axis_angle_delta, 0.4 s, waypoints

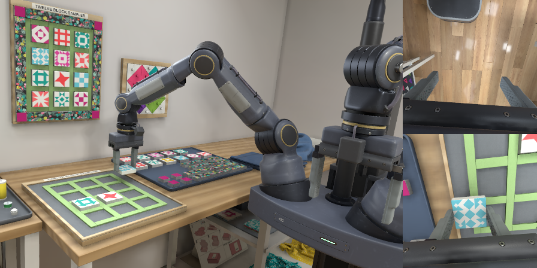R 379 -590 70, 0 0 -100, 100 1 0, 56. L 415 163 229, 0 0 -100, 0 100 0, 110. Base. Camera 955 332 421, -70 -69 -19, -71 70 9

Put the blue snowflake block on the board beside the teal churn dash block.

right position: 15.1 3.4 -0.6; rotation: 0.08 0.13 0.99 0.5; gripper: 5.1
left position: 0.0 0.0 0.0; rotation: -0.84 -0.54 0.00 0.1
base: 0.0 0.0 0.0
